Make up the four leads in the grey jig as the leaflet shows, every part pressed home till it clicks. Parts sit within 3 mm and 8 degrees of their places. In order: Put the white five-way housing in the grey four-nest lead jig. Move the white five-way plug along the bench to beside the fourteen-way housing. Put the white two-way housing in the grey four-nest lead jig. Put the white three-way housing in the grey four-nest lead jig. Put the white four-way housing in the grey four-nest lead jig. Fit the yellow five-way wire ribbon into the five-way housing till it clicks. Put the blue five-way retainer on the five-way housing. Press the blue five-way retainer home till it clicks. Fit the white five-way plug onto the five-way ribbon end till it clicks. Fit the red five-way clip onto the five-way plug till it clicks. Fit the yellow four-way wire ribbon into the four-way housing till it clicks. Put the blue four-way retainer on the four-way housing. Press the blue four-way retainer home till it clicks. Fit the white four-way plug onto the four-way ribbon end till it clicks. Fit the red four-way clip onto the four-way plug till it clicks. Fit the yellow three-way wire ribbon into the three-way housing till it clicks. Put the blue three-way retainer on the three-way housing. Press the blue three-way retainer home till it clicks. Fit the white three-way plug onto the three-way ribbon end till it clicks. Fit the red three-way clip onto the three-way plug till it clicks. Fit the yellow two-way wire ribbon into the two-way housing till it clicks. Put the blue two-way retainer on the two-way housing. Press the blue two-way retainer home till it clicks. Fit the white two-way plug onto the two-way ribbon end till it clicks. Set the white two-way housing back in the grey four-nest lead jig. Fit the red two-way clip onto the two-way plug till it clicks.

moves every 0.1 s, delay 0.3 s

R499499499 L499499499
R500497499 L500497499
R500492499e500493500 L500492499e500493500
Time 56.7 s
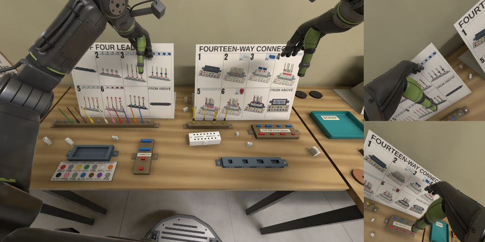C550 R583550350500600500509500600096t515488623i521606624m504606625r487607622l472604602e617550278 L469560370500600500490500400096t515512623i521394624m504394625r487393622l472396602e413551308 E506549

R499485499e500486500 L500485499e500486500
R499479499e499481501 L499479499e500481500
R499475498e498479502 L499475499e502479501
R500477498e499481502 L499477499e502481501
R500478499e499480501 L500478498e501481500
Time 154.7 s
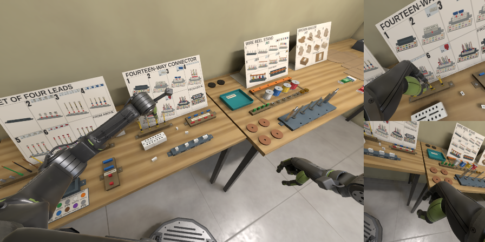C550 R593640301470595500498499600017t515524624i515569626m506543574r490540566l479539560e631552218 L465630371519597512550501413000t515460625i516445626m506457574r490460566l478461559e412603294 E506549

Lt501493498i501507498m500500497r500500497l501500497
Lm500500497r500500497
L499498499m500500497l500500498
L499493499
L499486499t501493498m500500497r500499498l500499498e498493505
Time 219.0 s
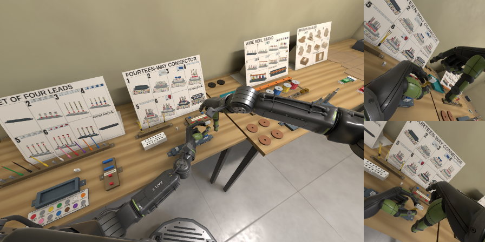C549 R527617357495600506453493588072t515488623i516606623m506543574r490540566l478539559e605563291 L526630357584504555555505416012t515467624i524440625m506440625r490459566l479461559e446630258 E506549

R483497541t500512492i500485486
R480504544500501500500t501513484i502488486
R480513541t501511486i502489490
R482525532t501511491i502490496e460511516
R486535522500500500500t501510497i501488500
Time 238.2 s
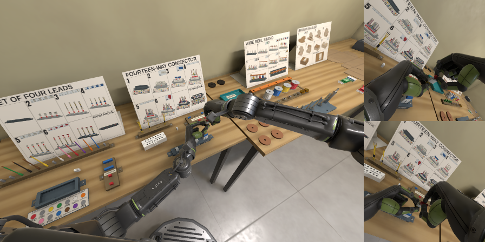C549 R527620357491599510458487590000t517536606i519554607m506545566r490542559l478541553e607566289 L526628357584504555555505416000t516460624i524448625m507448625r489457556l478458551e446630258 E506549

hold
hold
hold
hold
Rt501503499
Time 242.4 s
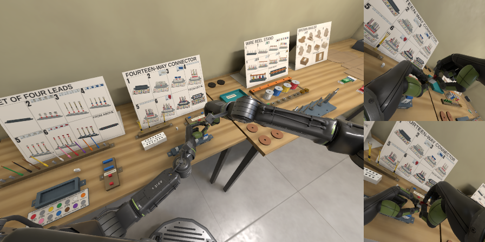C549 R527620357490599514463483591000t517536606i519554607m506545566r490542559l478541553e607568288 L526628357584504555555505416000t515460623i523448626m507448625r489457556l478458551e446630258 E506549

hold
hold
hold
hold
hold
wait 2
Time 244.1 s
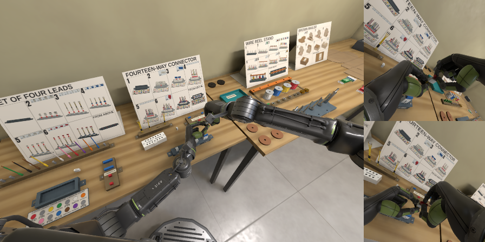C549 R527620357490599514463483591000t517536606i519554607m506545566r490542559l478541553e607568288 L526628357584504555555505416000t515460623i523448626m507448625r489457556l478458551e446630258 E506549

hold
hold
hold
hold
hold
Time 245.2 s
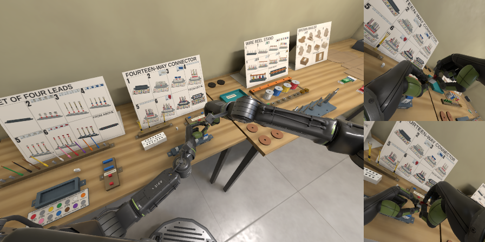C549 R527620357490599514463483591000t517536606i519554607m506545566r490542559l478541553e607568288 L526628357584504555555505416000t515460623i523448626m507448625r489457556l478458551e446630258 E506549

R499502499
R499501500500500499500 L499499499500500499500
R498500500497500498500 L499499499497500498500
R498498501494500497500 L499499499494500497500
R498498500495500497500 L499498499495500498500t503488496m499507496
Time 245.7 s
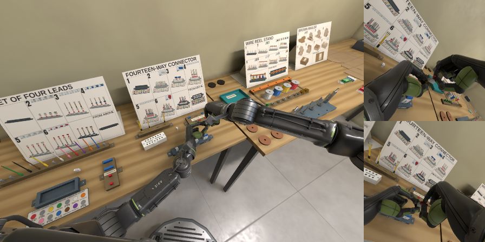C549 R527621357489598515463481591000t517536606i519554607m506545566r490542559l478541553e607569287 L526628357584504555555505416000t515460623i523448626m506448625r489457556l478458551e446630258 E506549

hold
R499499499
hold
hold
hold
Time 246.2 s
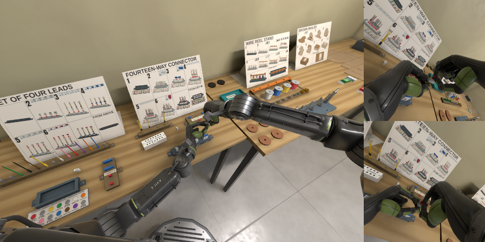C550 R526622355493599509463489592000t517536606i519554607m506545566r490542559l478541553e604568287 L525629355584505554554498416000t516460624i523448626m506448625r489457556l478458551e444631256 E506549

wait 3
Rt500502499i500499500
Rt500499500i500499500
Rt500498500i500502500
Rt500495500i499504499 Lt501488496i499506498m500506498
hold
Rt500499500i499504500m500500501r500500501l500500501
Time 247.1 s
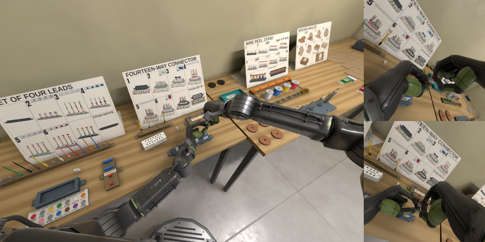C549 R527621358492599509463488592000t517536606i519554608m506545566r490542559l478541553e605567290 L526628357584505555555498416000t516460624i523448626m506448625r489457556l478458551e446630258 E506549

Rm500498504r500500502l501498503 Lm499507496
Rm500499504
R499498499i500501500m500499504r500500502l501498503
R499495499m500499503r500500502l500500502
R499493500499498498500m500500502l500500502
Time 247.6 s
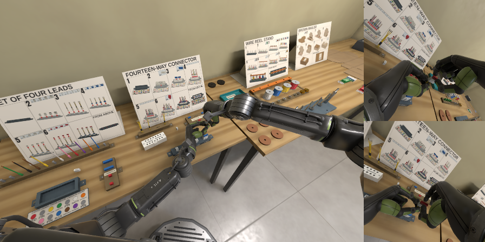C549 R527621358492599509463489592004t517533606i518559607m506544567r490542560l478540554e605567290 L526628357584505555555498416000t516460624i524448626m507448626r489457556l478458551e446630258 E506549

R498493501496495495500m500500502r500500502l500500502
R497495502494494494500
R498496502495495495500m500501502r500500502
R499497500497496497500r500499501l500501501
Re498496502
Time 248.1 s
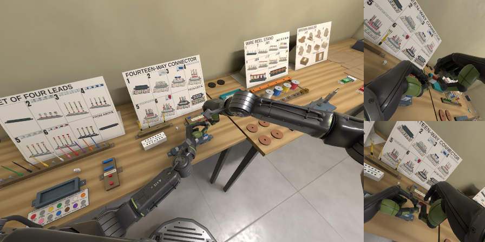C549 R527619358496600506459492591003t517533606i518560608m506543572r490542563l479539558e604565291 L526628357584505555555498416000t516460624i523448626m507448625r489457556l478458551e446630258 E506549

R499498499r500499501
hold
R499499499
Rt500505500i500495500
hold
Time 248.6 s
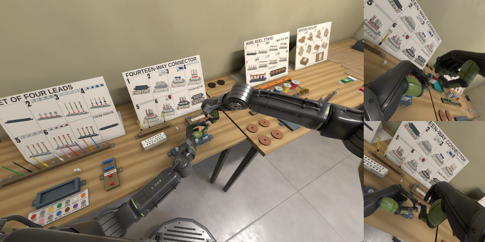C549 R527619358500600501454499589004t517533606i518560608m506544574r490541566l479539559e602562293 L526628357584505555555498416000t516460624i523448626m507448625r489457556l478458551e446630258 E506549

hold
Ri500495500
Rt500501500
Rt500501500i500496500
Rt500503500
Rt500504500i500498500
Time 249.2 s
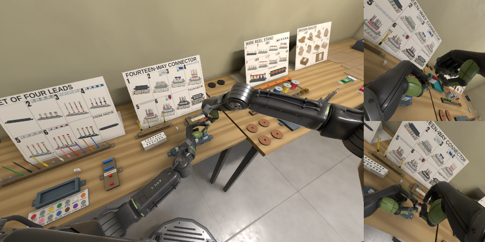C549 R527619358500600501454499589000t517538606i519554608m507544574r490541566l479539559e602562293 L526628357584505555555498416000t516460624i523448626m507448625r489457556l478458551e446630258 E506549

Rt500504500
Rt501502499i501496498m500500499
Rt501502498m500500497r500500498l500500498
Rm500500497r500500497
Rm500500497l501500497
R499500499m500500497r500500497
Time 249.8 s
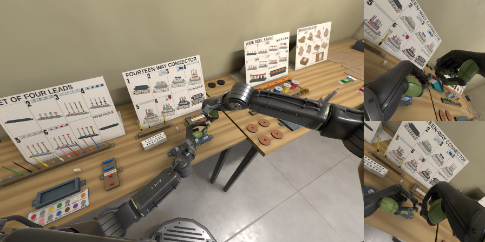C549 R527619358500600501454499589000t517540607i519552608m507544573r490541566l479539559e602562293 L526628357584505555555498416000t516460624i523448626m507448625r489457556l478458551e446630258 E506549

R500502500500501500500l500501498
R500504500t500502499r499501498
R499505499i500498499
R499506498
R500508498i500498498
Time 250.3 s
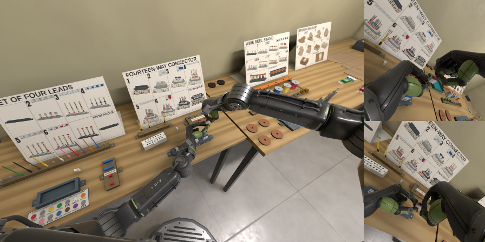C549 R527619359500600501454499589000t518540606i519551608m507544569r490541561l479540556e602562293 L526628357584505555555498416000t516460624i523448626m507448625r489457556l478458551e446630258 E506549

R500509498t501505497i501495496
R500509498t501507496i502492495m500500498r500500499l501500499
R500509498t501508496i502491494m500500497r500501497l501501498
R500509498i502491495m500500497 L500495499
R500509497m500500497r500501497l500501498
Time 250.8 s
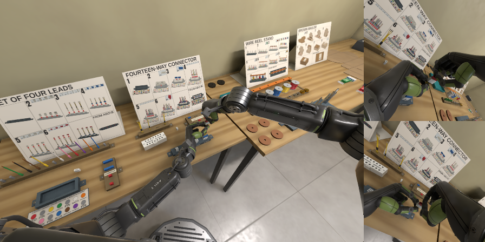C549 R527622359500600502455499589000t517541604i519551607m507544569r490541561l478540555e602564293 L526629357584506555555497416000t514460624i523448626m506448625r489457556l478458551e446630258 E506549

Rt501509497l500500498
R500507497m500501498r500501498l500500498
R500504498i502490495
R500502498
R500499498
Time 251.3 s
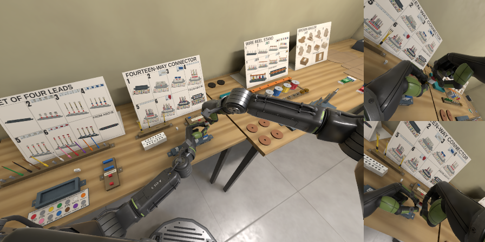C550 R526624356500600502455498589000t517541604i519551607m507544564r490542557l478542552e600566290 L525630355584506554554497416000t514460624i523448626m506448625r489457556l478458551e444632256 E506549

R499498498
R499496499
R499495499
R499494499i502492495 L499500499500500500500
R499495499
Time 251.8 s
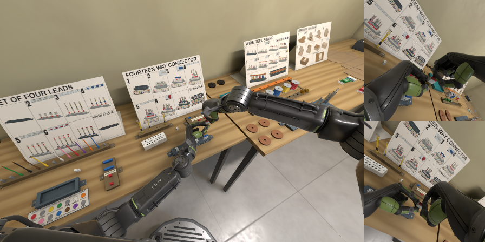C549 R527621359500600501455499589000t517540605i519551607m507545563r490543556l478542551e602564293 L526628357584505555555498416000t514460624i523448626m506448625r489457556l478458551e446630258 E506549

R499496499
Re501496500 L498501499
Lt503488495m499505497
hold
hold
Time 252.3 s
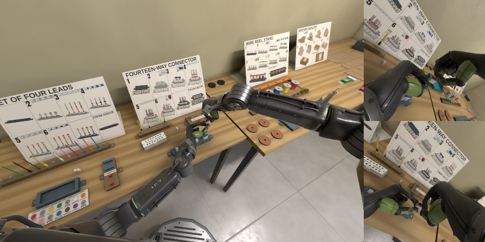C549 R527619359500600501455499589000t517541605i519551608m507545563r490543556l478542551e602563293 L526628357584505554555498416000t515460624i523448626m506448625r489457556l478458551e446630258 E506549

Rt501506497i501494496m500501498r500501499l500501499
Rt501501500i501499499r500501498
Rm500500501r500500501l500500501
Rt501500500m500499504r500499503l501499503
Rm500499505r500498504l501498503 Lt501489496i499507497m500505498
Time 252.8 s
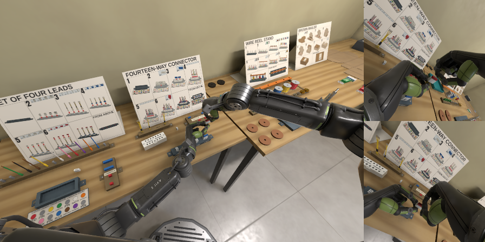C549 R527619359500600501455499589000t517541605i519551608m507545562r490543555l478542550e602562294 L526628357584505554555498416000t516460623i524448626m506448625r489457556l478458551e446630258 E506549

Rt500501499r500499503l501499502
Ri500499499m500499502r500499502l501499502
hold
Rm500500501
hold
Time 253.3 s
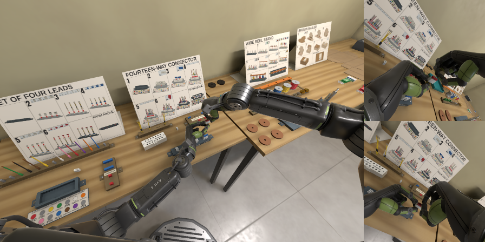C549 R527619359500600501455499589000t518540606i520551608m507544566r490542559l478541553e602562294 L526628357584505554555498416000t516460623i524448626m506448625r489457556l478458551e446630258 E506549

Ri500498499
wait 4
L499502499
L499504500501500500500
hold
L499500499
hold
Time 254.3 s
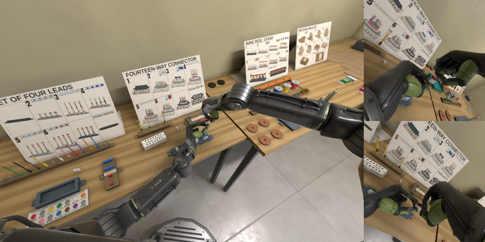C549 R527619359500600501455499589000t517540606i520551608m507544568r490541560l479540555e602562294 L526629357584505554555498416000t516460623i525448626m506448625r489457556l478458551e446630258 E506549

hold
hold
hold
hold
hold
hold
